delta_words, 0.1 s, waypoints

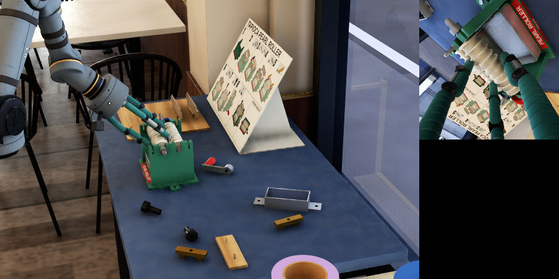R -163 762 1639, 68 71 16, -69 70 -18, 55. Base. Camera 880, -2 43 90, 100 4 0

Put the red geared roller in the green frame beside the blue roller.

R down 4 tipaway 0 close 9 B500500500
